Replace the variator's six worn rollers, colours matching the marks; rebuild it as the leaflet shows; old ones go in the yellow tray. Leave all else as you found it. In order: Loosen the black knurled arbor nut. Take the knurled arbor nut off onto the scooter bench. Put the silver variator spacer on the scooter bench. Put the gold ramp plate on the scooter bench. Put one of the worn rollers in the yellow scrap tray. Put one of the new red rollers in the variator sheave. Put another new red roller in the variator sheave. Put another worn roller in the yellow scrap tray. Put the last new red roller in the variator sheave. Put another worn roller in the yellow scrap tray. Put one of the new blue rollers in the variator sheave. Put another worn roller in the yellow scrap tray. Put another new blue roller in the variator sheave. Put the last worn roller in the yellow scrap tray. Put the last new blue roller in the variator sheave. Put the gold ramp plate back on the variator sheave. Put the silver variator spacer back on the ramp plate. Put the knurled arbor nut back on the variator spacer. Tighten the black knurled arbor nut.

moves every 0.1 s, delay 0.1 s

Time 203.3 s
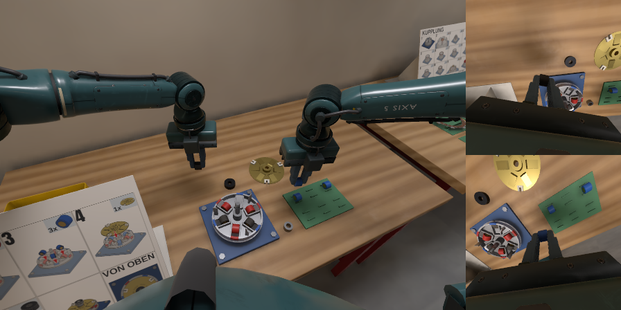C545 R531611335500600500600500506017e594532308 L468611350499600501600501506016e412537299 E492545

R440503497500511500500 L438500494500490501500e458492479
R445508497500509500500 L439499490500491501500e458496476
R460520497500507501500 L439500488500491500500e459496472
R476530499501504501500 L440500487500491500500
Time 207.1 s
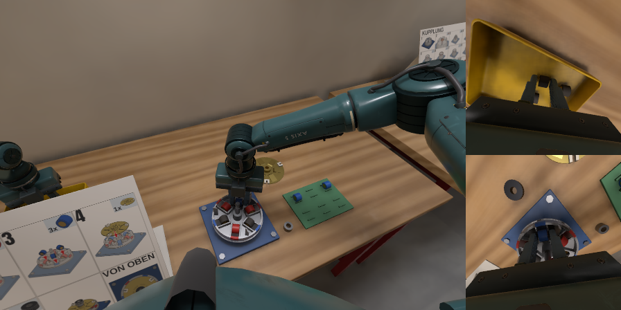C545 R501631333499600500599501488026e568543319 L372639334499600501584500555025e373548267 E492545

R500491500 L500492501
R501482500 L500483501
R505471502501498500500 L502470500e495483493
R512465503500496500500 L505459501500502500500
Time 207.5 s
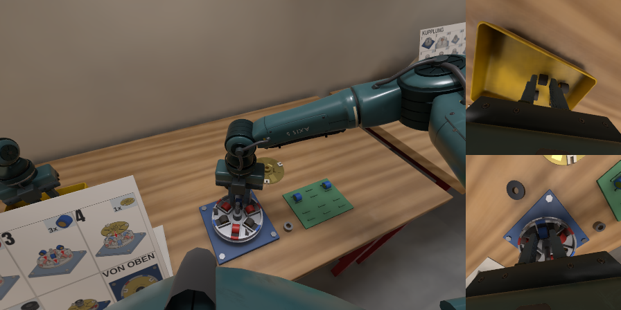C545 R501625333499600500599501488026e570539318 L372634334499600501584500555025e372544265 E492545

R526472506500491500500 L516457504500506500500
R541484510500486500500 L528463506500510500500
R553494512500482500500 L542475510500515500500
R559500513500480500500e544497479 L553488512499519500500e511492518
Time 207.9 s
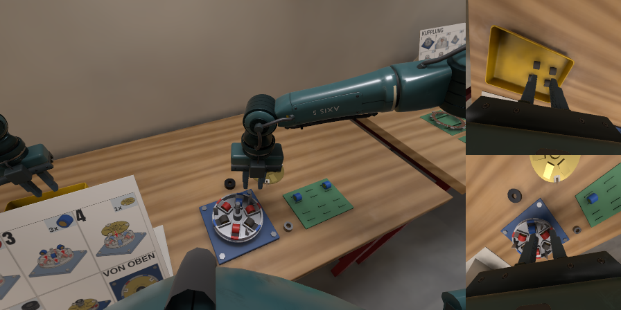C545 R512615336499600501600501502026e581534315 L379618335499600502588500547025e371539263 E492545

R558505514500480499500 L558496513499521500500e516494526
R553511512499482499508 L559499513500522500500e518497527
R540523509499486500500 L560500513500522499500e521498528
R526532506500491500500 L561500513500522499500e525498530
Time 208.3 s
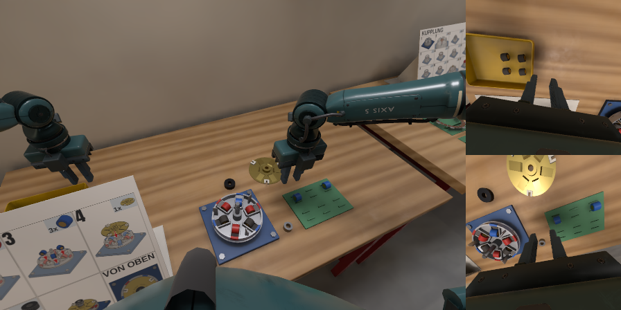C545 R540619342499600500594501533031e600536304 L407615341498600501599501513025e380536276 E492545

R513529503501496499500 L560501513500522500500
R504520501 L560501513500521500500
R500510500500499500500 L559500512500521500500
R500503500 L560499512500522500500e538503528
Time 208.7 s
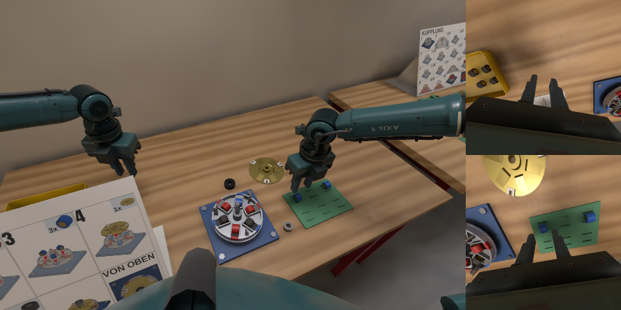C545 R545629343499600501592500539034e601540304 L430615346499600501599502484025e390537286 E492545

L560500511500522500500e541502526
L560500509500523500500e540503521
L559500498500524499500e538503518
L558500486500525499500
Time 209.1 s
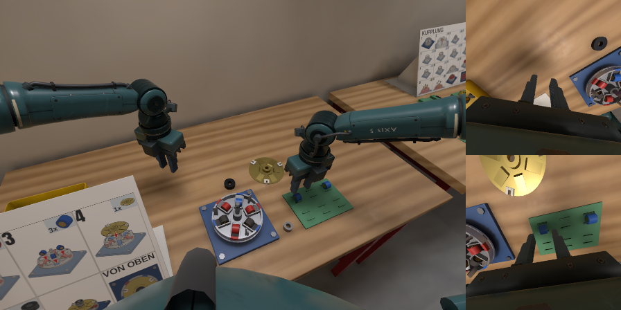C545 R545630343499600500592501539034e600541304 L461615350498600501584502446025e412539299 E492545

L551499472500525500500
L544498460500525500500
L536499455500523499500e508494502
L530500455500520499500e508494502
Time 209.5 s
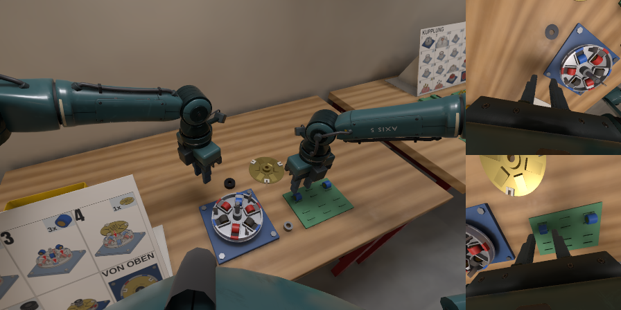C545 R545629343499600500592501539034e601540304 L482614336499600501558502418025e419537302 E492545

L523504462500515500500e511498503
L517509472500511500500
L510514484499507500500
L504515492
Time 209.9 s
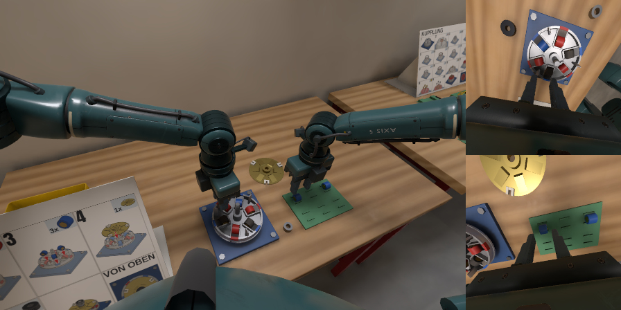C545 R545630343499600500592501539034e600541304 L491618321499600502539502408025e423539303 E492545

L501509498
L500503500
hold
hold
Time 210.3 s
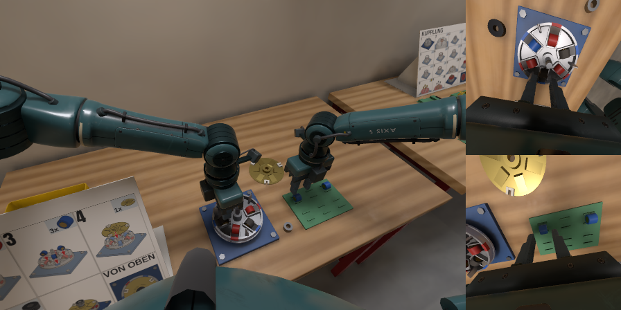C545 R545630343499600500592501539034e600541304 L492622320499600501538501408025e424540303 E492545

hold
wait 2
R500505499 L500505499
R500510499500499500500 L499512499500501500500
R500515499500498500500 L500517499
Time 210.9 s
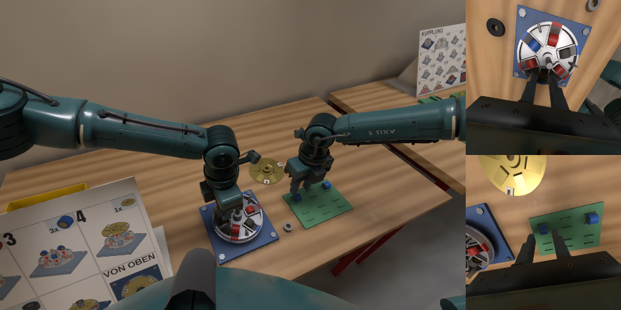C545 R545632343499600500592501540034e600542305 L492624320499600501538501407025e424542303 E492545

R501517499 L500520499
R501516500 L500518499
R500511500 L500513500
R499506500 L500507500
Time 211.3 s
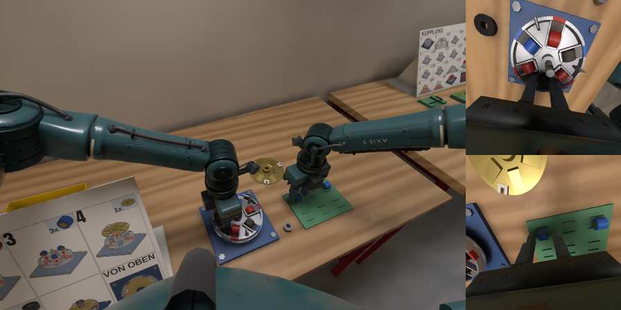C545 R545639343499600500591501541034e599545305 L492632320499600501537501407025e425547303 E492545

R500502500
hold
hold
R500500500500500500466 L500499500501500500474
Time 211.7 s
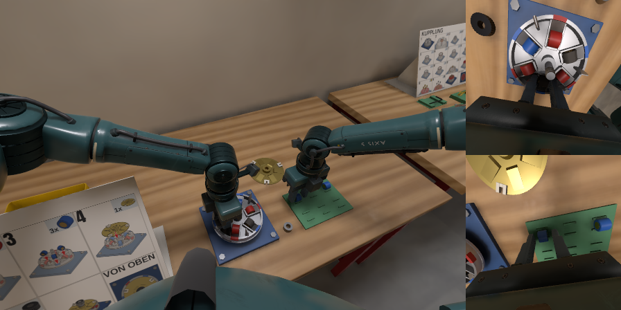C545 R545640343499600500591501541034e598545305 L492632320499600501537501407025e425547303 E492545

hold
L499500500500500500500
hold
hold
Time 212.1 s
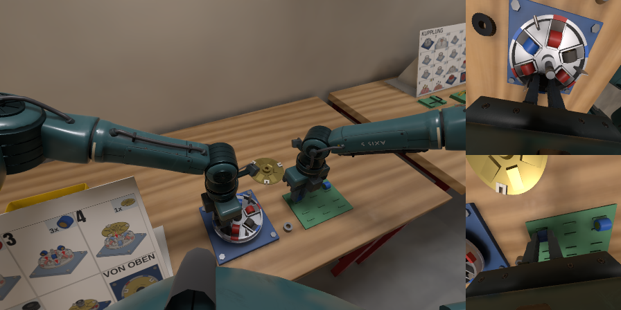C545 R545640343499600500591501541017e598545305 L492632320499600501537502407017e425547303 E492545

hold
R500498500 L500499500e503497501
R500492500 L500492500e502493501
R500483500 L501482500e497488500
R498469500500501500500e503495498 L499467502e494481499
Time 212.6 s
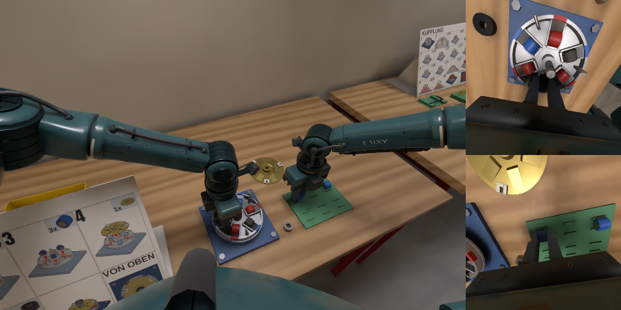C545 R545637343499600500591501541017e599544305 L492630320499600501537502407016e425544303 E492545

R495459499500503499500e504479496 L497456505500498500500e493476498
R488454495500510500500 L492453513500495500500e489474496
R480457491500517500500 L485458524500491500500
R473469489500523500500 L477471538500486500500
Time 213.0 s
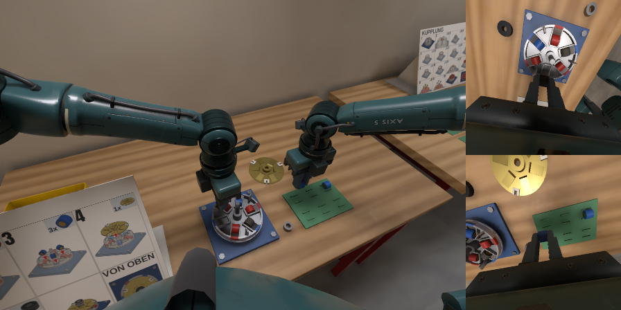C545 R542621342499600501594500534017e601536303 L490612322499600502541502409016e421534302 E492545

R468482487499527500500 L470486547499481500500
R465492486499529500500 L462495548500478500500e488501496
R465498486500529500500 L455500541501476500500e485501495
R466499485500529500500 L446501525501474500500e473501490
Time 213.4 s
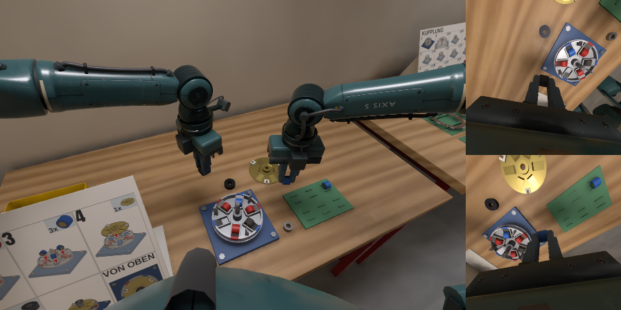C545 R529611336500600500600500495017e595532307 L477604341499600501564501423016e416532300 E492545

R466500485500529501500 L440501508500475500500e463499484
R465500485500530501500 L438500493500477500500e457494477
R466500486500530500500 L440500483500478501500
R466500486500530500500e469498511 L441500478500478501500
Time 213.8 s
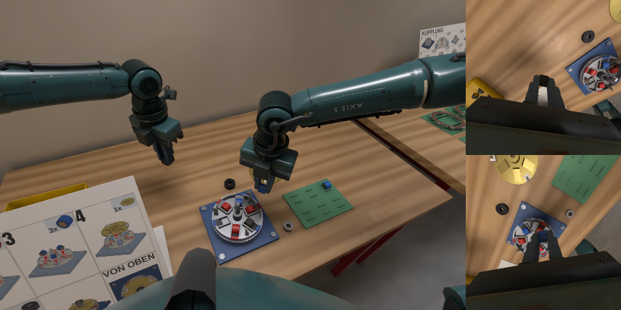C545 R511611328500600500585500447017e580531314 L448604345499600501590501456016e396531290 E492545

R466501486500529500500e470496509 L441500477500479500500
R467504486500528501500 L441500477500480500500
R470510487500526501500 L440500478500479500500
R477520490500520500500 L441500478500479500500e471500460
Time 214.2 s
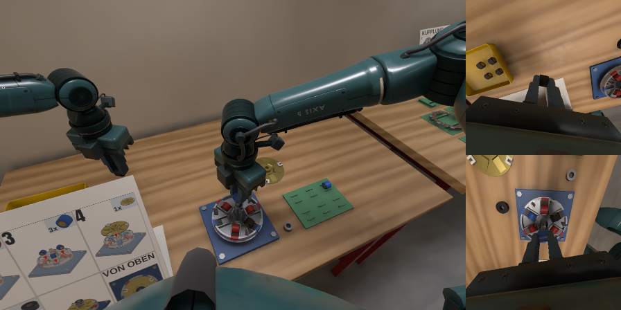C545 R496612322500600500554500416017e566532318 L422604336499600502599501488016e378531273 E492545

R486529494500513500500 L440500477499479501500
R494527497500506501500 L441500478499479501500
R498519499500502501500 L440501478500479500500
R500510500 L441502478500479500500
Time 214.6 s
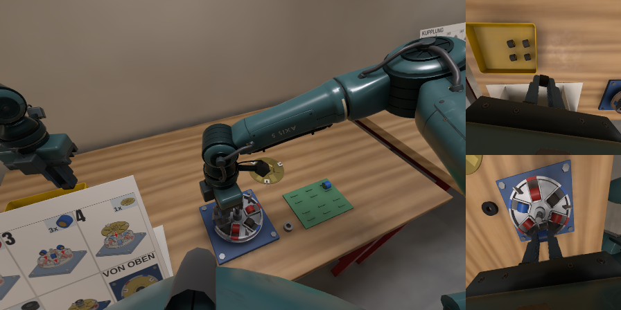C545 R491624320499600500539500408017e560538320 L395604326499600501598501521016e367534254 E492545

L442506478500480500500
L449519480500482501500e493507474
L459532484500486501500
L473540491500491501500
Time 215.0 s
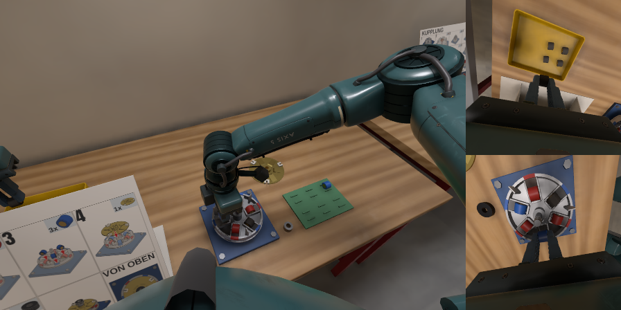C545 R491625320499600500539501408017e560539320 L371610317499600501588500548016e364537243 E492545

L486543495500495500500
L495534498
L499522499
L500510500
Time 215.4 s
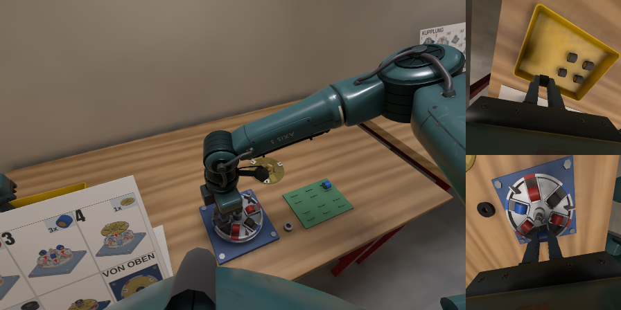C545 R491625320499600500539500408017e560539320 L365626315499600501584500554016e364541245 E492545

hold
hold
hold
L500500500500499500500
hold
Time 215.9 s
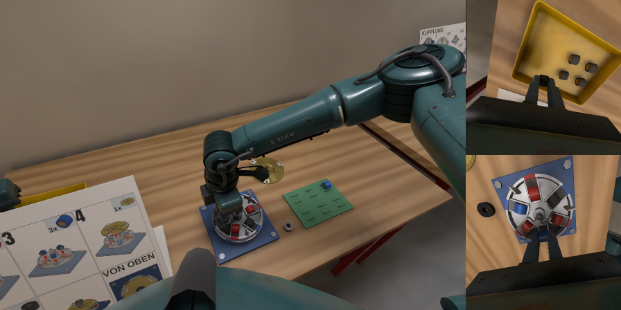C545 R491625320499600500539500408017e560539320 L365628315499600501584500554016e364541246 E492545

hold
R500504499 L501506499
R500507499501500499500 L501513499
R500509500 L500518499500500501500
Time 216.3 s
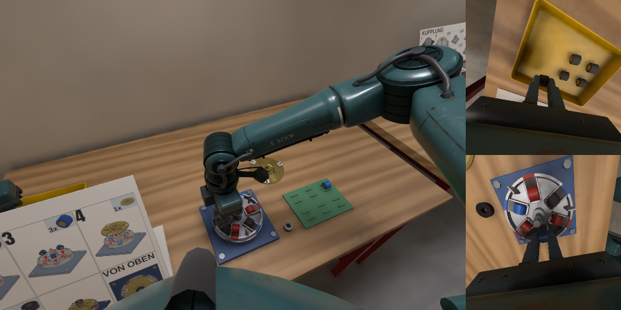C545 R491627319500600501539501408017e559540320 L366631315499600501584500555016e365542246 E492545

R500510500 L500521499
R500509500 L500519499
R500508500 L500514500
R500505500 L500507500
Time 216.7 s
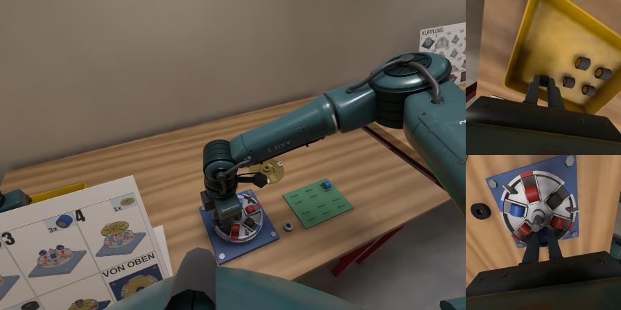C545 R491631319500600501539501408017e559542320 L366639314498600501584501555016e366545249 E492545

L500502500
hold
hold
R500500500499500500510 L500502500499500500510
R500500500499500500509 L500502500499500500509
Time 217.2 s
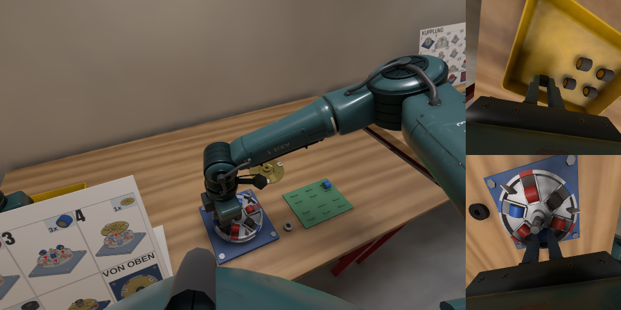C545 R491631320500600501539501408018e558542320 L366639315498600501584501555016e366545250 E492545

hold
hold
R500495500 L500495500
R500488500 L500487500
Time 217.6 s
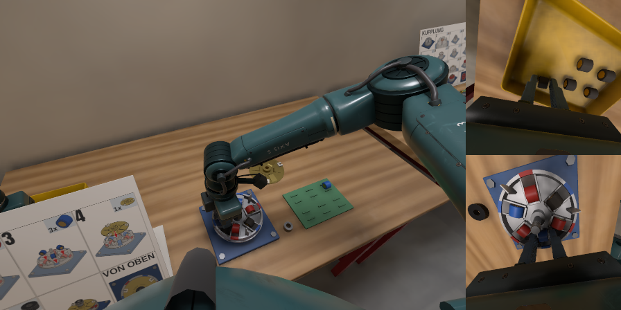C545 R491631319500600500539500408026e559542320 L366639315498600500584501555025e366545250 E492545

R501478501501501500500 L501475501500501500500
R505468503500503500500 L503462501500502500500
R513468506500507500500e517479497 L510457503500505500500
R524477510500514500500e525483495 L521459507500511500500
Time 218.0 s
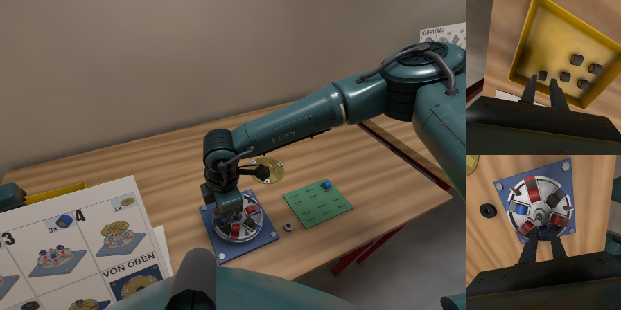C545 R493620320500600501536501407026e564535319 L367626315498600501585501552025e364541245 E492545

R536487515500521500500e535489492 L533470512500518500500
R545495519500525500500e541495489 L545484516499524500500
R549499521500528500500e543497486 L552494519499528500500
R551501521499529500500e543499483 L554499519499530500500
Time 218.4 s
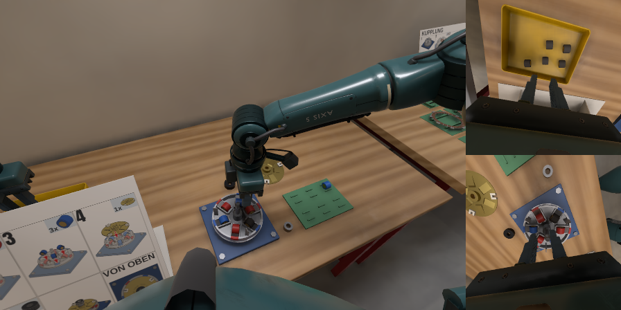C545 R510615328500600501503501400026e581531314 L383615320498600501597502524025e366538252 E492545

R551500522500529500500e538500482 L554500518499530500500
R551500522500529500500e535501481 L554500518500530499500
R551500522500529500500e532500480 L555501519500530499500
R550501521500529499500e529502480 L554501518500530500500
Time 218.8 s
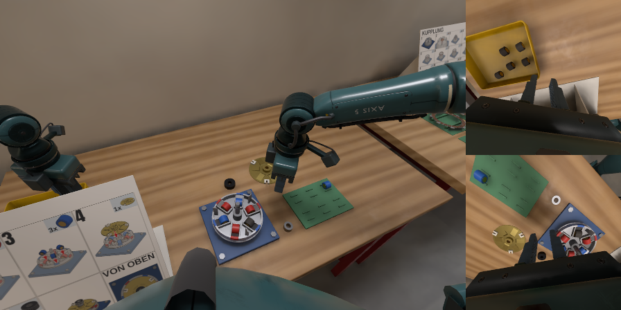C545 R533615338499600501458500409026e598532305 L407615328498600501597502477025e374537268 E492545

R550500522500529499500e525503481 L554500518500530500500
R551500522500529500500e522504482 L554500518499529499500
R549503521500528500500e517503485 L554500516499529499500
R545509519500526499500e511505490 L554500512500530500500
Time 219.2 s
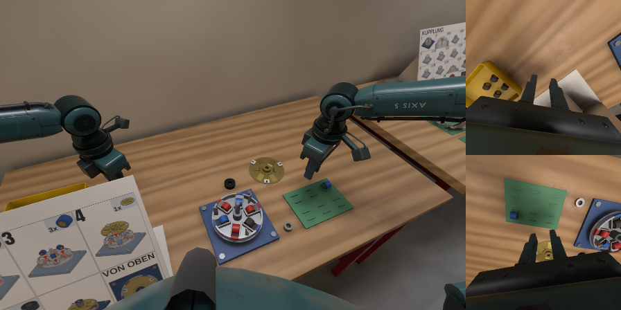C545 R555615347499600501423500437026e608533297 L432615336498600500577501436025e387537284 E492545

R535518515500520499508 L553500507500530500500
R524528510500513500500 L552500503500529500500
R514530506501507500500 L552500499500529499500
R505524502501503499500 L552500494500530499500e532500518
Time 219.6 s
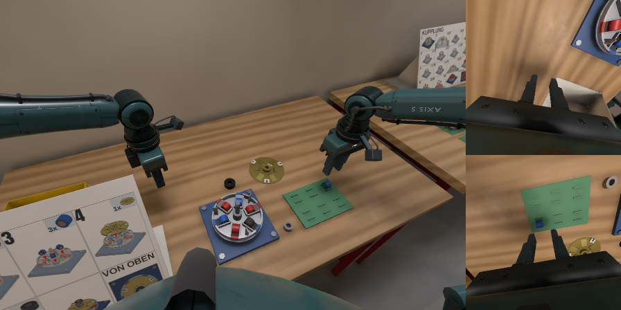C545 R569624353500600500408500460034e609538297 L456615339498600500540501409025e402539295 E492545

R501514501 L552500488500530500500
R500505500500500500500 L551499483500530500500
L552500479500530499500
L551500476500529499500
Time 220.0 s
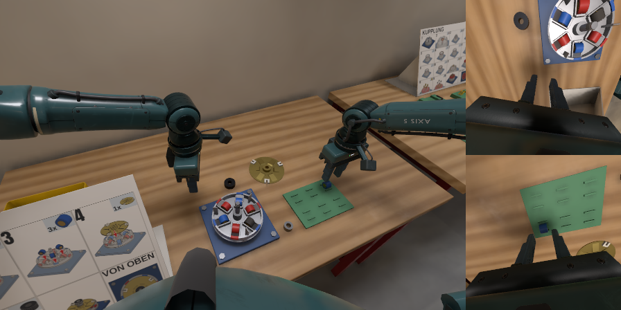C545 R570629353500600501408500461034e608539298 L479615332498600500494500400025e416539301 E492545

L549500475500529500500e535499509
L548500475500528500500
L542502478500524499500
L533507483499519499500
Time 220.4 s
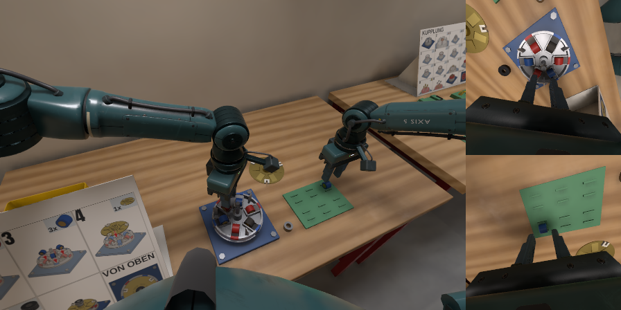C545 R570629353500600501408500461034e608539298 L498615323498600501456500410025e429540304 E492545

L521512489500513500500
L510515494500506500500
L503513498
L501506500
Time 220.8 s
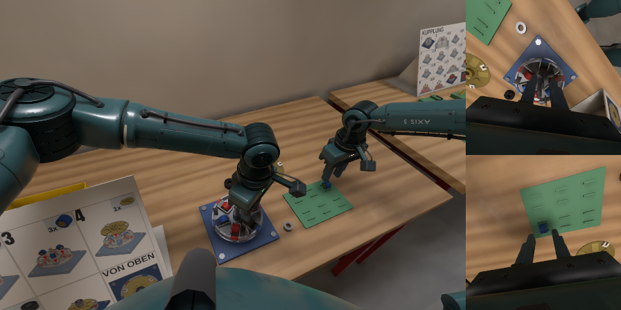C545 R570629353500600501408500461034e608539298 L508620317498600501439499421025e438544305 E492545

L500501500
hold
hold
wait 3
R500505501 L499505501
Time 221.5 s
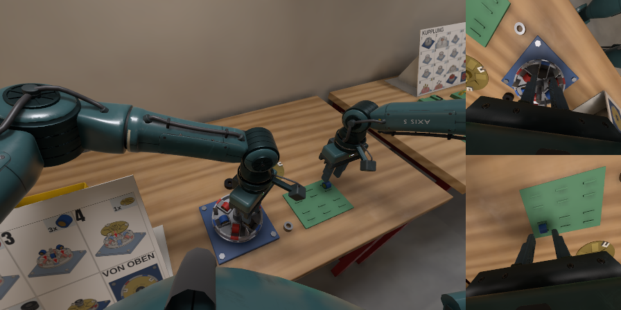C545 R570629353500600501408500461034e608539298 L508622317498600501439499421025e438545305 E492545

R500510501 L498511502501501500500
R500515500 L499516501
R500518500 L500518500e501507499
R500516500 L500516500e502506499
